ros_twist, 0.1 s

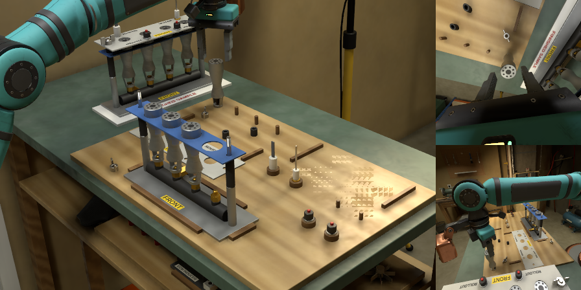R 873 297 1001, 0 0 -100, -69 73 0, 53. Camera 218 -1101 1608, 37 79 -48, 89 -44 -5

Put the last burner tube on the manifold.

twist: {linear: {x: 0.001, y: 0.002, z: -0.045}, angular: {x: -0.01, y: 0.02, z: 0.09}}
gripper: {position: 0.053}
